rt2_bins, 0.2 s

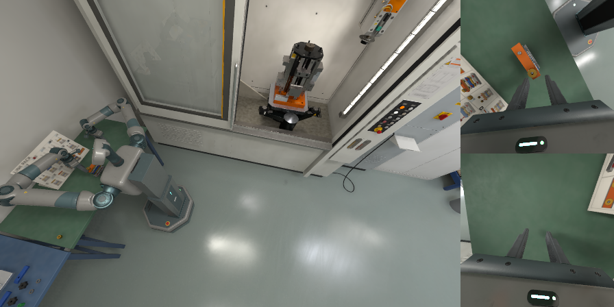R 581 -319 77, 0 0 -100, 100 -1 0, 46. L 502 6 159, 0 0 -100, -90 44 0, 43. Base. Camera -731 395 1460, 5 -52 -85, -98 -18 5

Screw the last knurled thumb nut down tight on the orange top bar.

0 128 128 128 128 128 128 163 126 165 120 128 128 136 169 128 128 128
